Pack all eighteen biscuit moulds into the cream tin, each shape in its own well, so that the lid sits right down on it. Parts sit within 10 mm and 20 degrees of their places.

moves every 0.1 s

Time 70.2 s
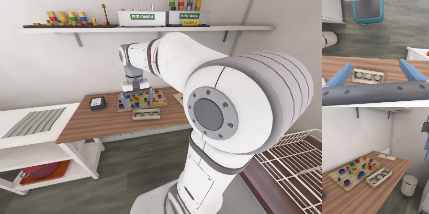C538 R474581354500600501406500465110e523517276

hold
B501500504
B503500514
B505500530
R499500500 B508500549
B510501567
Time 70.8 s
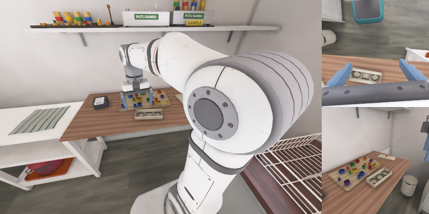C538 R474581354500600501406500465110e523517276

B512501583
R499500499 B514502595
B517503605
B517503609
B515502606
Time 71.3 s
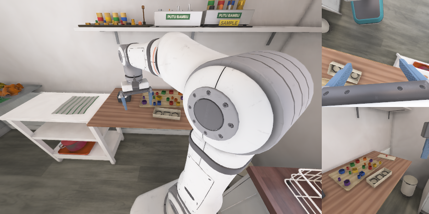C538 R474581354501600500406501465110e524517276

B514504602
B514507589
B510504575
B506504562
B505507540
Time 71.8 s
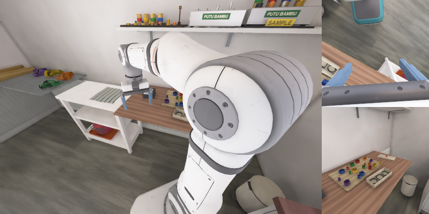C538 R473580354500600501406500465110e522517276

R497502502 B501507524
B503507509
R504499500 B509508496
B517508483
B525506465
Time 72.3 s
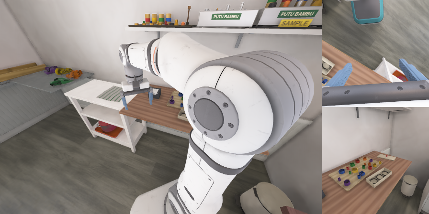C538 R474581354500600501406501465110e524517276

B532505446
R501500501 B539503427
B544501412
B549500400
R501500501 B553497391
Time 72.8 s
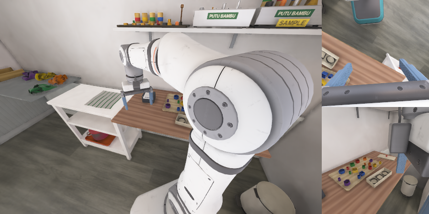C538 R474581355500600501406500465110e523517276

B556495387
R501500501500501500500 B558493384
B559492386
B560490390
B559488399
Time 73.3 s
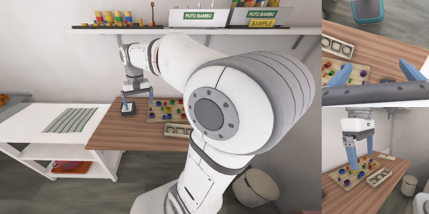C538 R475580355500600501406501465110e524517276

B554489406
B552486417
B548484437
B539487449
B533485465
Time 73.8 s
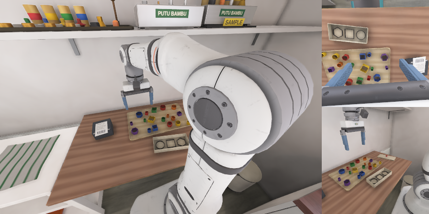C538 R475581355500600500406500465110e524517276

R500499499500499500500 B527482482
R501501502 B518482486
B510482494
hold
R501499499
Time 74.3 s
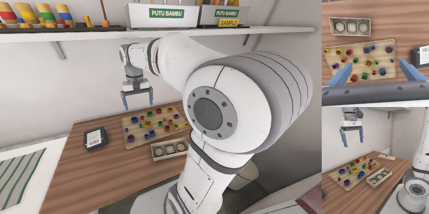C538 R474581354500600500406500465110e523517276

hold
hold
hold
hold
hold
R499504502500497500460 B500500500
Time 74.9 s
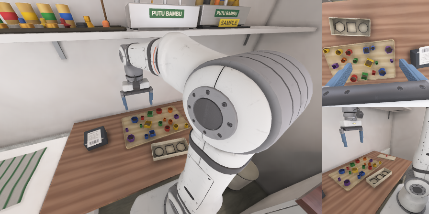C538 R474581354500600500406500465110e523517276

R498510505500494500460
R497519511500491500460
R495528516500489500460
R494538521500487500460
R492544524500486500460
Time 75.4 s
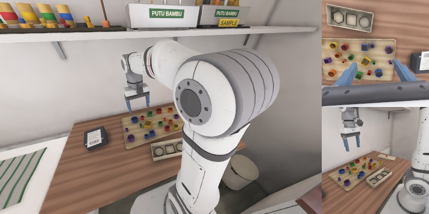C538 R472591360500600500413500450081e519518282

R492547526500486500460
R491548526500487500460
R491548526501487500467
R491548526501486501500
R492548526501486501500
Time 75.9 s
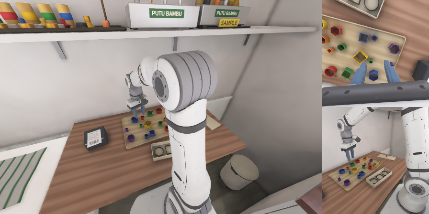C538 R468615373500600500428500431036e510522299

R492548526500487500500
R492548526500487500500
R491546526501487500500
R493541523501486500500
R494534518501487500500
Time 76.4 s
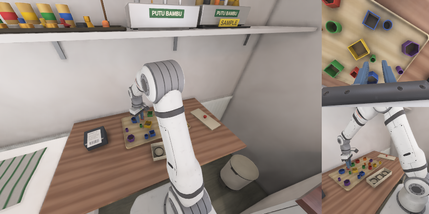C538 R463639386500600500446501416030e501531317

R496524513500489501500
R498515508500492501500
R499506504
hold
hold
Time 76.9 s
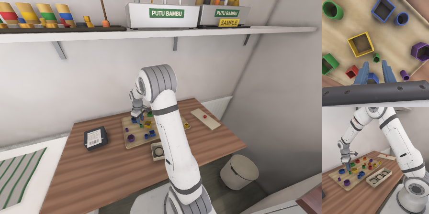C538 R462646390500600500456500410030e498535323

hold
hold
R500503498500502500500
R501508497500504500500
R501516497
R501521498500502500497
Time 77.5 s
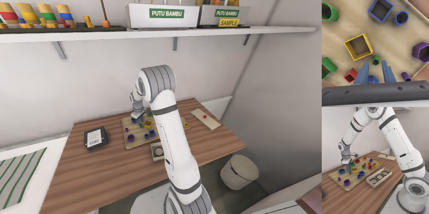C538 R462650389500600500453500412030e497535324

R500519499500501500496
R500513499
R500506500500500500497
hold
R500500500500500500497
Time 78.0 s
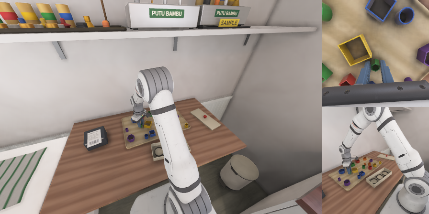C538 R462655389500600500452500412020e496537326

hold
R500499500500500500497
hold
hold
hold
R500495499
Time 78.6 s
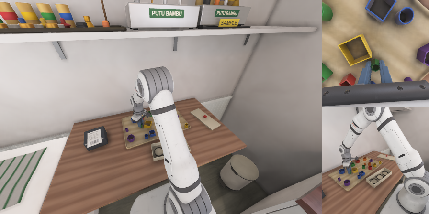C538 R462655389500600500452500412018e496537326

R500489500
R501478500
R503470499
R511469493501499500500
R522474486500498500500
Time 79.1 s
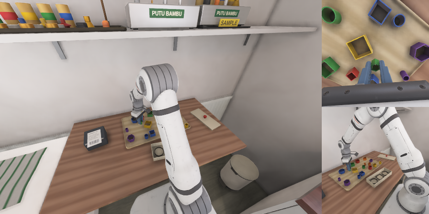C538 R464644388500600501452500412018e500533320

R535483478500497500500
R543490474500496500500
R548496471500496499500
R549498470500496499500
R549500470500496500500
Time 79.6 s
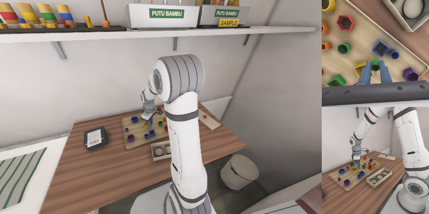C538 R485639376500600501458501409018e511524307

R549499471500496500500
R548499471499496500500
R548499471499496499500
R549500470500496499500
R549500470500496499500
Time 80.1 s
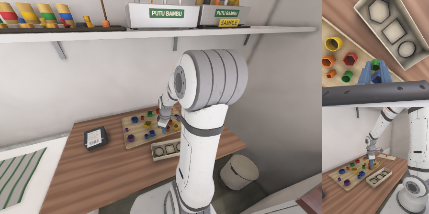C538 R509639361499600501464500407018e521519293

R548501471500496500500
R546502473500496499500
R540503477500496499500
R532503481500496499500
R522503488
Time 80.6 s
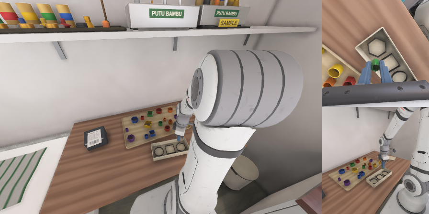C538 R530641349499600501471501404018e526517282

R514502493499498499500
R506501496
hold
hold
hold
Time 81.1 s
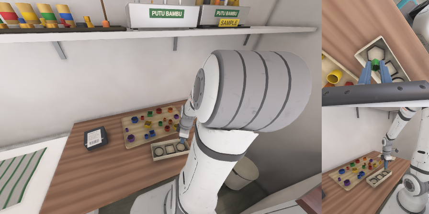C538 R534641347500600500473500404018e526517281

hold
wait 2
R500504500
R500509499500501500500
R500517498
R500523498
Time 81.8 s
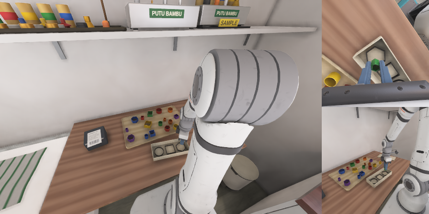C538 R534646346500600500472500404018e526518284

R500526499
R500524500
R500518500
R500512499501500500508
hold
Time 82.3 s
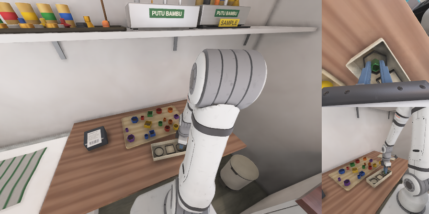C538 R534655346500600501472501404019e527519295

R500501500
hold
hold
hold
R500495500
R500490500
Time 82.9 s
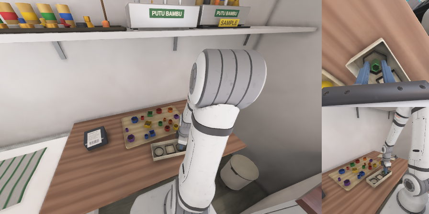C538 R534655346500600501472501404026e527519294

R500482501
R501478503499501500510
R505480514500502500500
R510485525500504500500
R514491538500507500500
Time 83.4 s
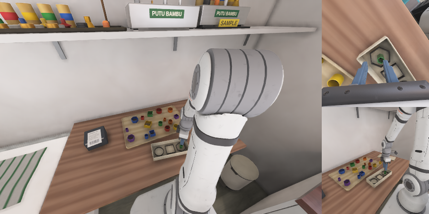C538 R535646351500600501469501405036e527518290

R517495546499510500500
R519499551500511500500
R520502552500510500500
R519505550500510500500
R518507547500511500500
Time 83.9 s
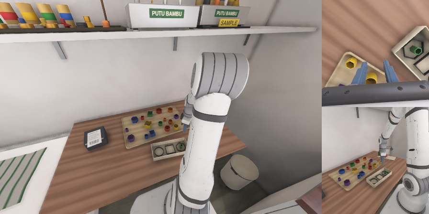C538 R544645375500600500453500412036e532524309

R515508540501511500500
R512507532501510500500
R508505521501508500500
R505504513500506500500
R502502506500504500500
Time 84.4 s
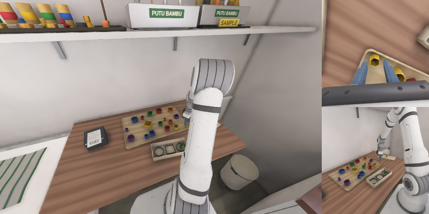C538 R549649390500600500440500420036e535530321

R501500502
hold
hold
hold
R500503499500498500500
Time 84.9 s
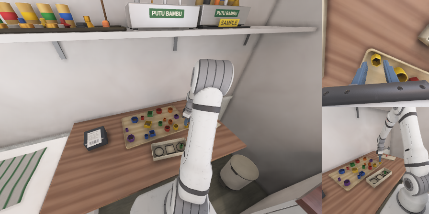C538 R550649390500600500439500421036e535530321

R500506498500497500500
R500511498
R499512499500499500497
R499512499501500500496
R500509500
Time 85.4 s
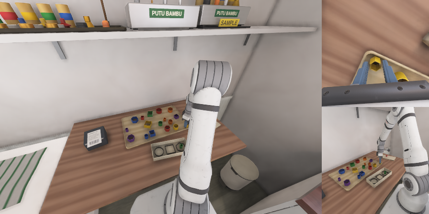C538 R549654390500600501441500419032e536531324

R500505499500500500497
R500502500
R500500500500500499497
hold
R500500500500500500497
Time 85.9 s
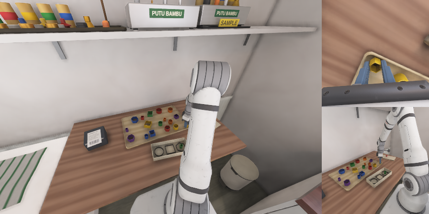C538 R550655390500600501441501419025e536532324

R500500500
hold
hold
R500495500
R500489500
R500479500
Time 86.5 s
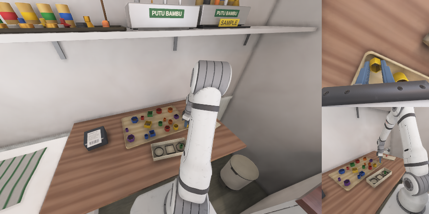C538 R550653390500600501441500419025e535531323

R499472498
R496470490500498500500
R492473478500496500500
R487481464500493500500
R483489455500491500500
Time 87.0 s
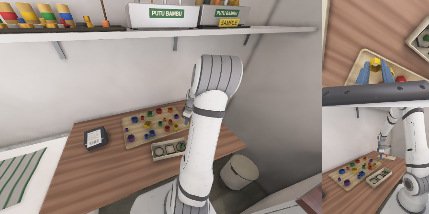C538 R547641382500600501445501417025e532525310

R481496450500490500500
R480499449499490500500
R481501449499490500500
R482502451499490500500
R484503458500490500500
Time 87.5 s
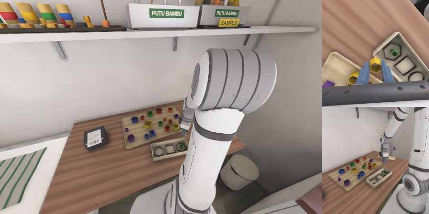C538 R538640357500600501460501408025e528518290

R487503467500490501500
R491503478500492501500
R495502487499494500500
R498500494
hold
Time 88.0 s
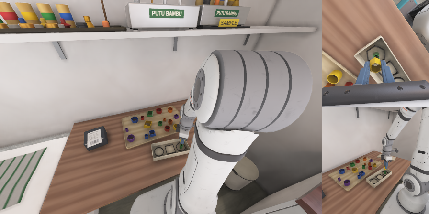C538 R534641346500600501472501404025e526517281

R500500500
hold
hold
hold
hold
R500506499
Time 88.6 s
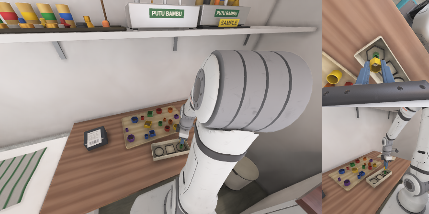C538 R534641346500600500472500404025e526517281

R501512498500501500500
R501517499
R500518499
R500520500
R500519500
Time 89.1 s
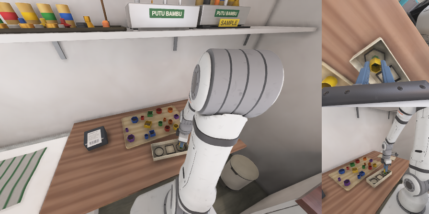C538 R534650346500600500471500404025e527518288

R500518500
R499515500500500500508
R500509500
R500503500
hold
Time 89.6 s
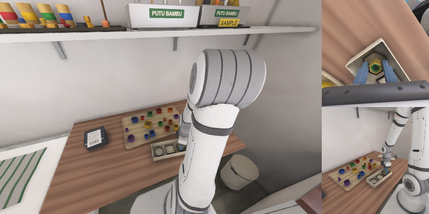C538 R534655346500600500471500404033e528520295

hold
hold
R500494500
R500488501
R500480502
R498477507500501500510
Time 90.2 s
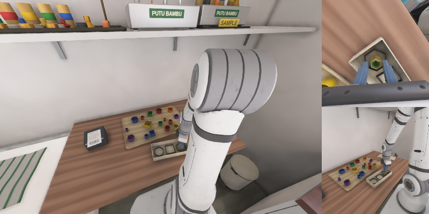C538 R534650346500600500471500404033e527519291

R495480520500507500500
R491486535500513500500
R488493549500517500500
R486497555500518500500
R486500558500518500500
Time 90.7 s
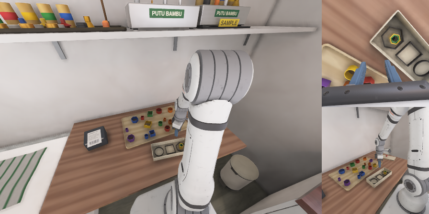C538 R528645367501600500449500414043e526520299

R486502558500518500500
R485504558501518501500
R486506555501518501500
R488507549501517500500
R490508539500517500500
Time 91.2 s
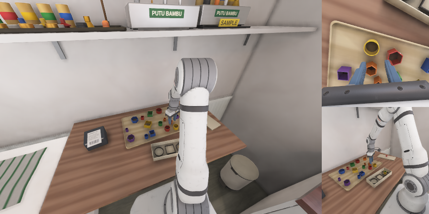C538 R521647394500600500425500434043e523529320

R493506527500517500500
R496504516501517500500
R498502507501511500500
hold
hold
hold
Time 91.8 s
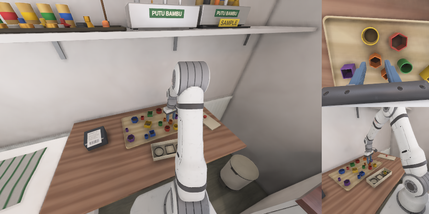C538 R519649399500600500414500449043e522533327

R501506500
R500512500500501500497
R500516500500501500496
R500514499
R500509499500500500497
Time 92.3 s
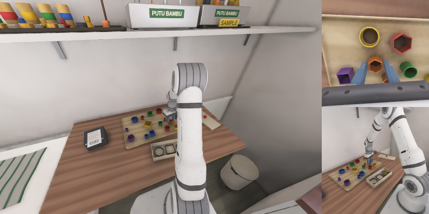C538 R520655399500600501414500450036e522535329

hold
R500500500500500500497
hold
R500500500500500500497
R500500500
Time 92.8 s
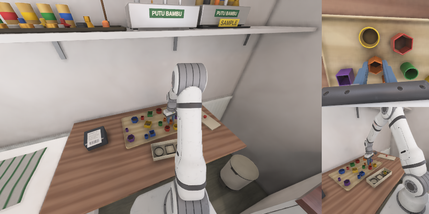C538 R519655400500600500414500450031e522535330

hold
hold
R500494500
R500487500
R500476499
R501469495
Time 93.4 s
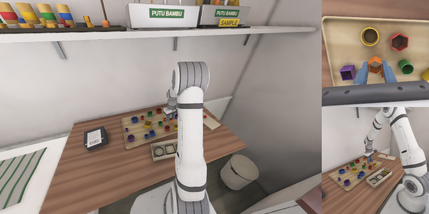C538 R520649399500600500414500450031e522533327

R504469483500501500500
R508475468500503500500
R512485454500506500500
R514492445500507500500
R515497441499508500500
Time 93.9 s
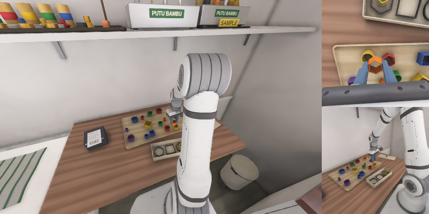C538 R525640380500600501410501457031e524524309

R515499441499508500500
R515501442500509500500
R514502443500509500500
R512503450499508500500
R510503459499508500500
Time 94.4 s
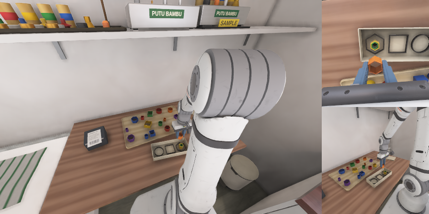C538 R532641353500600501405500470031e526518287

R507503473499507499500
R504502483500505499500
R502501493
R501500498
R500499500499500500500
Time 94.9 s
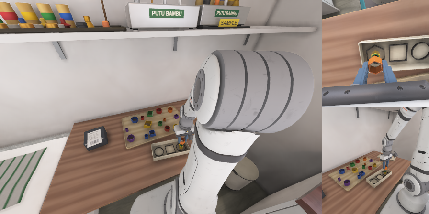C538 R533641346501600501403501476031e526517281

R500500500
hold
hold
hold
R500506499
R500512499
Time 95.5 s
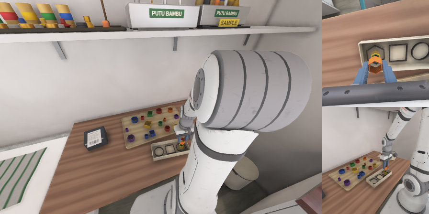C538 R533642346501600500403501476031e526517282

R500517499
R500518500
R500519500
R500519500
R500518500
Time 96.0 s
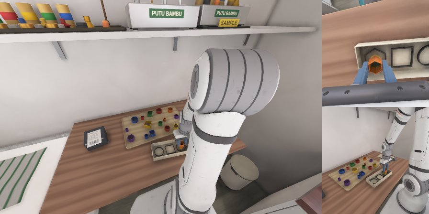C538 R533651346501600500403501476031e527519291

R500515500500501500508
R500509500
hold
hold
hold
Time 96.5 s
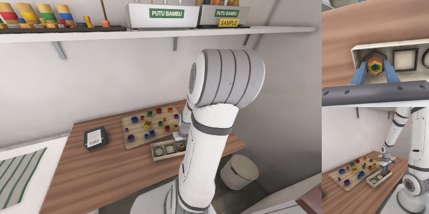C538 R533655346501600500403501477039e527520295

hold
R500494500
R500488500
R499480502
R497477506500499500510
R491479517500498500500
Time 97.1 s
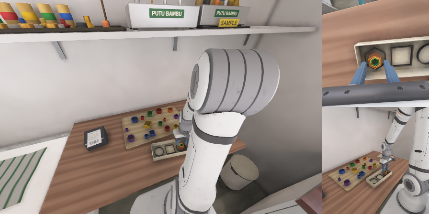C538 R533649347501600500403501477039e527518289

R484486530500496500500
R477493542500493500500
R473499549500491500500
R472503550500490501500
R473506549500490501500
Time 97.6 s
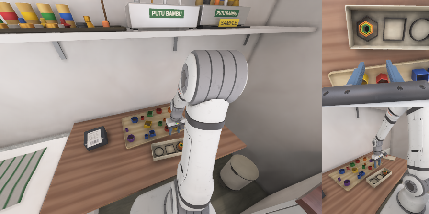C538 R522645367501600500406501465049e524521301

R476508543501490501500
R481508534501490500500
R487506523501492500500
R492504514500494500500
R496502506
